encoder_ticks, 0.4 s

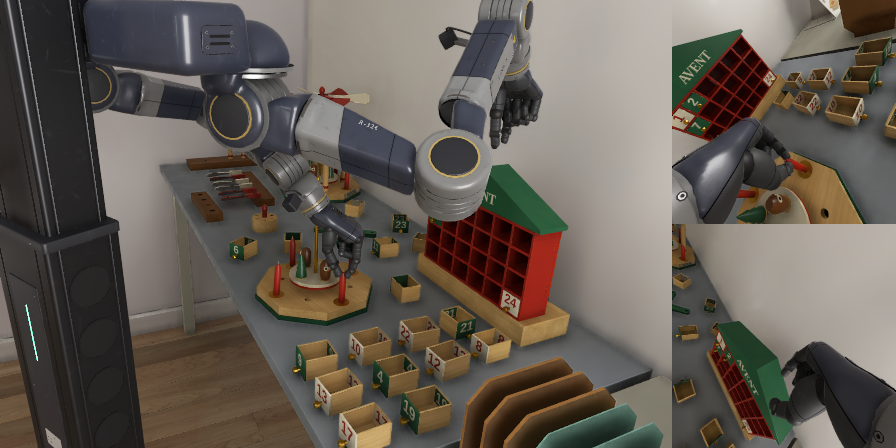R joints 75 82 -50 87 75 -92 3, 482 -450 372, 0 0 -100, 100 0 0, 22, tips 15 21 124, 15 73 126, 7 43 74, -10 40 66, -21 39 59. L joints -14 74 -103 88 42 -53 59, 313 -229 96, 0 -2 -100, -49 87 -2, 0, tips 14 -39 123, 16 -57 125, 7 -45 63, -10 -42 56, -22 -42 51. Torso joints 579. Base. Camera -473 -745 568, 77 52 -37, 57 -82 4
2904,2983,1484,3034,2898,998,2081,22,15,21,124,15,73,126,7,43,74,-10,40,66,-21,39,59,1890,2893,880,3048,2524,1448,2724,0,14,-39,123,16,-57,125,7,-45,63,-10,-42,56,-22,-42,51,579,0,0,2048

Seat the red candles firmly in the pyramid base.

2905,2985,1486,3036,2900,996,2083,22,15,21,124,16,73,125,7,43,74,-10,40,65,-21,39,59,1883,2895,885,3047,2536,1433,2718,0,16,-55,117,19,-40,118,7,-45,62,-10,-43,56,-21,-41,51,578,0,0,2048
